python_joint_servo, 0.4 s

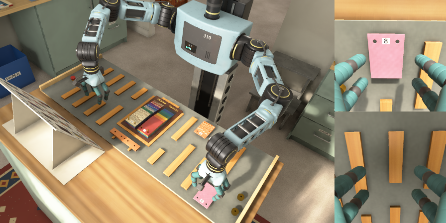R joints 108 38 -111 79 106 -83 128, 554 -217 92, 0 0 -100, 0 -100 0, 62, tips 18 -39 131, 19 39 131, -19 39 131, -19 -39 131. L joints 88 46 -86 58 -92 91 -78, 585 379 62, -1 -1 -100, 0 -100 1, 63, tips 19 40 131, 19 -39 131, -19 -40 131, -19 39 131. Torso joints 655. Base. Camera 1044 506 862, -57 -40 -71, -63 78 6
right.servo_j([1.877, 0.658, -1.939, 1.383, 1.843, -1.443, 2.233])
right.gripper.move(0.062)
right.move_thumb(0.018, -0.039, 0.131)
right.move_index(0.019, 0.039, 0.131)
right.move_middle(-0.019, 0.039, 0.131)
right.move_ring(-0.019, -0.039, 0.131)
left.servo_j([1.537, 0.807, -1.505, 1.014, -1.606, 1.596, -1.361])
left.gripper.move(0.063)
left.move_thumb(0.019, 0.040, 0.131)
left.move_index(0.019, -0.039, 0.131)
left.move_middle(-0.019, -0.040, 0.131)
left.move_ring(-0.019, 0.039, 0.131)
torso.move(0.655)
base.move(0.000, 0.000, 0.000)

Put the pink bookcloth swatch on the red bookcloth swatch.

right.move_index(0.019, 0.038, 0.131)
right.move_middle(-0.019, 0.038, 0.131)
left.servo_j([1.533, 0.805, -1.508, 0.995, -1.612, 1.586, -1.378])
